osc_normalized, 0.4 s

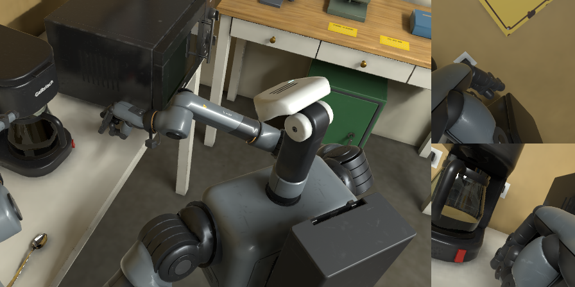R 556 213 57, 33 57 -75, 69 40 60, 0, tips 24 43 81, 23 47 124, 6 44 75, -13 40 67. L 341 472 370, 86 -50 0, -50 -86 4, 96, tips 17 13 122, 29 -106 124, 6 -107 125, -18 -107 121. Camera -299 401 877, 59 -39 -70, -45 -89 11

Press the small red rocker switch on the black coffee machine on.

[0.058, 0.099, -0.054, -0.119, -0.079, 0.047, 1.00, 0.000, 0.000, 0.000, 0.000, 0.000, 0.000, 0.000, 0.000, 0.000, 0.000, 0.000, 0.000, 0.000, 0.000, 0.000, 0.000, 0.000, 0.000, -1.00, 0.000, 0.000, 0.000, 0.000, 0.000, 0.000, 0.000, 0.000, 0.000, 0.000, 0.000, 0.000]
